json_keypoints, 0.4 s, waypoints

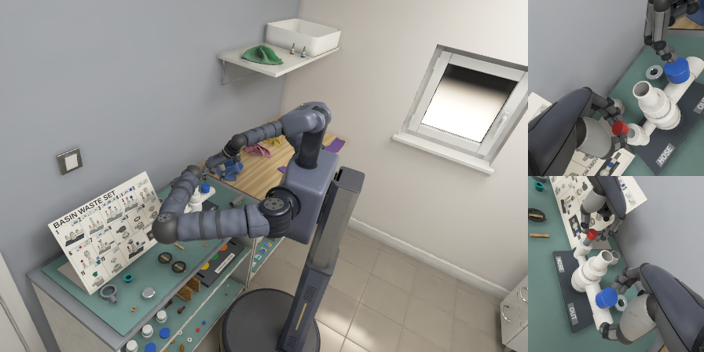R 478 -138 204, 0 0 -100, 83 56 0, 56, tips 15 11 124, 24 82 125, 6 83 125, -10 40 66, -21 39 60. L 534 26 185, 0 0 -100, -86 50 0, 16, tips 15 -32 124, 23 -63 125, 7 -63 125, -10 -43 56, -22 -42 51. Base. Camera -96 983 1131, 23 -79 -57, -92 -37 14
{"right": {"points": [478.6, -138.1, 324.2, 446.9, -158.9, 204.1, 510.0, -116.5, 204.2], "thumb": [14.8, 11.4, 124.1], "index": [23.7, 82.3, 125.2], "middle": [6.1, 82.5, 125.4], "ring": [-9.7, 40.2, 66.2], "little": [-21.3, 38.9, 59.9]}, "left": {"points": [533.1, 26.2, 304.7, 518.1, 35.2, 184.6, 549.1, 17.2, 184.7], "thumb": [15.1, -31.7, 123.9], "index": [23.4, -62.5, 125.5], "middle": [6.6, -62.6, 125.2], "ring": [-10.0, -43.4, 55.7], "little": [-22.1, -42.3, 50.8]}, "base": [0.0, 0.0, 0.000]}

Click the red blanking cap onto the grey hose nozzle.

{"right": {"points": [478.6, -138.1, 324.2, 446.8, -159.0, 204.1, 510.2, -116.5, 204.2], "thumb": [14.5, 11.1, 124.0], "index": [23.6, 82.5, 125.2], "ring": [-9.7, 40.3, 66.3], "little": [-20.6, 39.3, 59.4]}, "left": {"points": [533.5, 26.1, 298.1, 525.1, 31.3, 178.1, 542.9, 21.0, 178.2], "thumb": [17.0, -57.7, 113.9], "index": [21.4, -48.6, 120.5], "middle": [5.6, -49.6, 119.2], "ring": [-10.2, -43.6, 55.6], "little": [-21.7, -42.3, 50.7]}}
